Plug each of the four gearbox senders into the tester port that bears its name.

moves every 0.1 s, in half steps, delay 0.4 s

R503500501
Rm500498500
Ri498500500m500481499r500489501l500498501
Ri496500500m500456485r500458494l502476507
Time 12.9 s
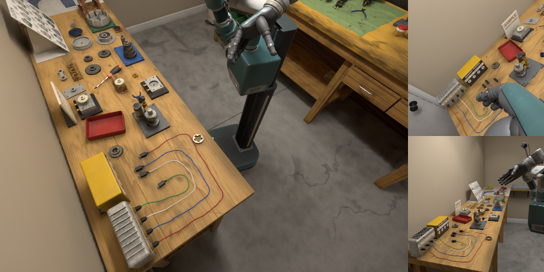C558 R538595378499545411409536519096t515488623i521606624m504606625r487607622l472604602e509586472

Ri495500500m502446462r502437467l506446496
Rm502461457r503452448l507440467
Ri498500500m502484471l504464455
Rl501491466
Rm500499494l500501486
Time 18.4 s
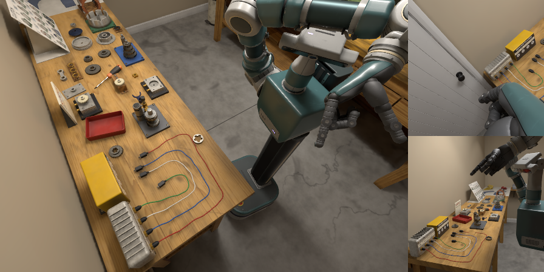C558 R572577298507545411407536511072t515488623i515606624m506543574r490540566l479539559e533570387

R431570521508518503500t500510500i500489500
R427574523510520502500t500511500i500488500
R428574524510520504500t500512500i500488500
R429572526510522504500t500510500i500488500
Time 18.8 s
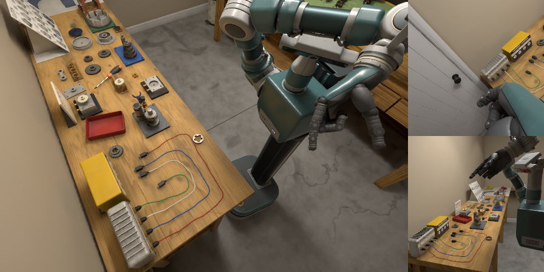C558 R567582299503546412407535515057t515497625i515595626m506543574r490540566l479539559e528572387

R430570530510522504500t500509500i500488500e480502530
R430572530510522504500t500509500i500495500e491492541
R432570534510522504500t500502500e499488539
R432572534510522504500t501510498i501487497m500500499r500501499l500500499e512480538
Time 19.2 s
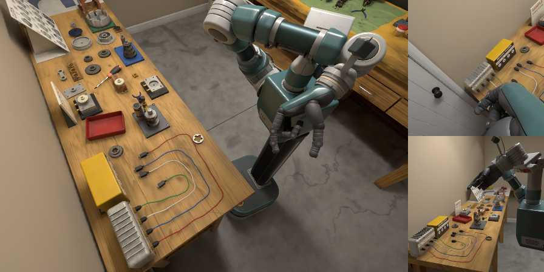C558 R550598304490552415410531530035t515512625i515579625m506543574r490540566l479539559e519576389

R432572534510524504500t500501500i500498500m500500501r500501500l500500501e516480532
R432570535512524503500t500505499i500497499m500500501l500500501e502496514
R432572535512524503500t501519495i502484495m500500498r500500498l500500499e483510501
R432574535510524504500t500501500i499500500m500501500r500499500l500501500
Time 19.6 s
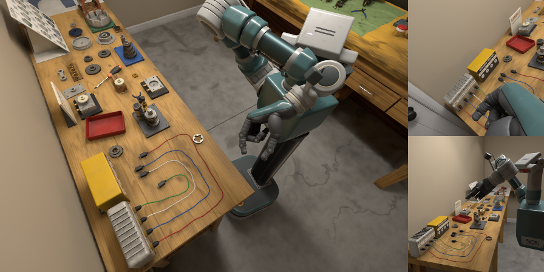C558 R534614311475557422415526546020t515522625i516570626m506543574r490540566l479539559e516576396

R435574536510524504500i498508502m500500501l500500501
R438572537510524504500i498512503r500500501l500500501
R438572537510522504500t499496501
R437574536510522504500
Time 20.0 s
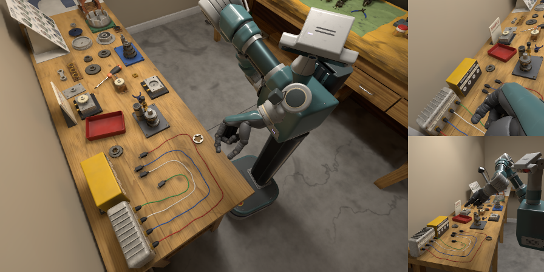C558 R518629319461562432423519561006t516531623i516560623m506543574r490541566l479539559e516575400

R436578534510522504500
R437580531510520504500
R438580529510518502500e473536477
R439580526508518503500e463548479
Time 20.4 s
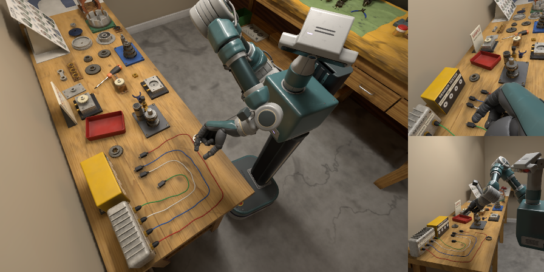C558 R503645327448565444434512575014t515526624i515567625m506543575r490540566l479539560e510580398

R440582521506516504500e457560481
R437584516505512502500
R439584511504510500500
R442582503e460568489
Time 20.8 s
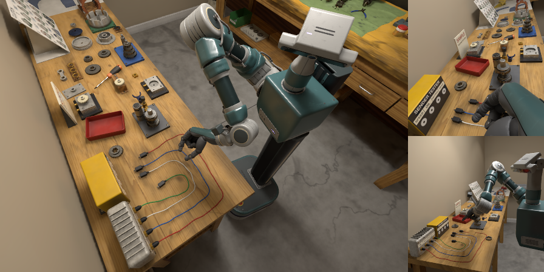C558 R489663334439567457446505584015t515526624i515567625m506543575r490540566l479539560e504587394

R446576497e456578499
R456564495e458580509
R472544497e470564511
R488520498e485532506
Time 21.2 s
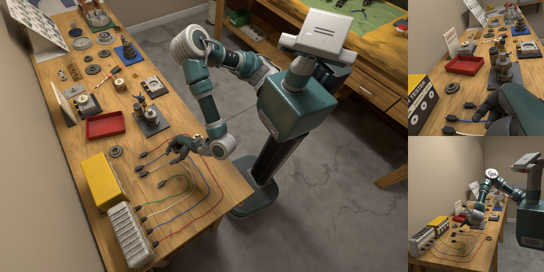C558 R475681338435568466454501589015t515526624i515567625m506543575r490540566l479539560e496600390

Re496508502
hold
hold
hold
